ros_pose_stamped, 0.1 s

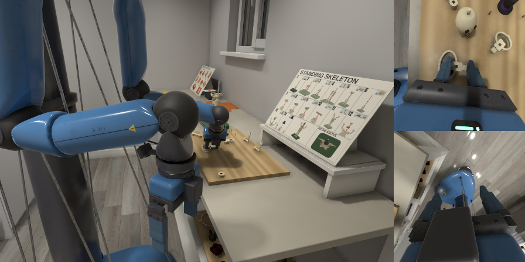R 306 -235 138, -1 0 -100, -38 -92 0, 94. L 341 384 36, -13 56 -82, 98 22 -1, 37. Base. Camera 381 -577 466, -11 93 -35, 99 12 2
right_pose: {position: {x: 0.3061, y: -0.2350, z: 0.1382}, orientation: {x: 0.981, y: -0.196, z: -0.003, w: 0.001}}
right_gripper: {position: 0.0940}
left_pose: {position: {x: 0.3411, y: 0.3843, z: 0.0356}, orientation: {x: -0.597, y: -0.744, z: -0.185, w: 0.237}}
left_gripper: {position: 0.0369}
base: {forward: 0.0000, left: 0.0000, turn_left: 0.000}

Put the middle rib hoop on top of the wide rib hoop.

right_pose: {position: {x: 0.3061, y: -0.2349, z: 0.1382}, orientation: {x: 0.981, y: -0.196, z: -0.003, w: 0.002}}
left_pose: {position: {x: 0.3412, y: 0.3843, z: 0.0403}, orientation: {x: -0.597, y: -0.744, z: -0.186, w: 0.237}}
left_gripper: {position: 0.0005}
base: {forward: -0.0001, left: 0.0002, turn_left: 0.000}
